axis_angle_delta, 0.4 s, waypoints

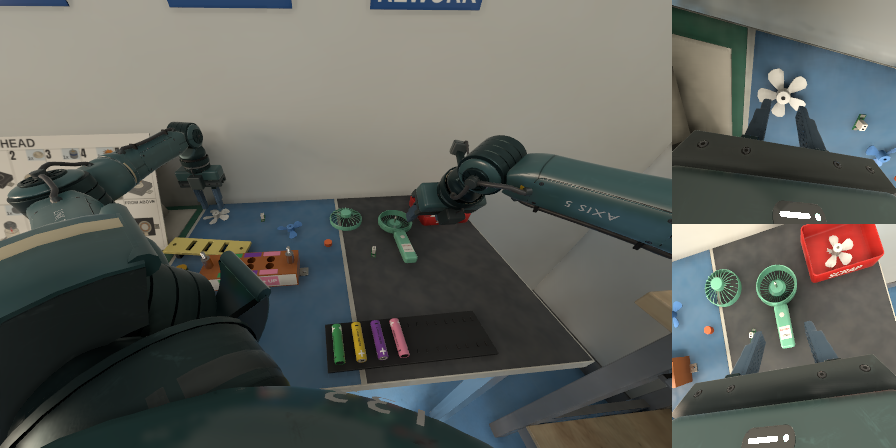R 523 181 141, 39 41 -83, 73 -69 0, 56. L 261 729 51, -2 1 -100, 73 -68 -2, 36. Base. Head 42 39. Camera 92 58 442, 57 52 -63, 67 -74 0

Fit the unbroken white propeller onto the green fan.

right position: 0.0 0.0 0.0
left position: 0.1 0.5 -3.0
base: 0.0 0.0 0.0
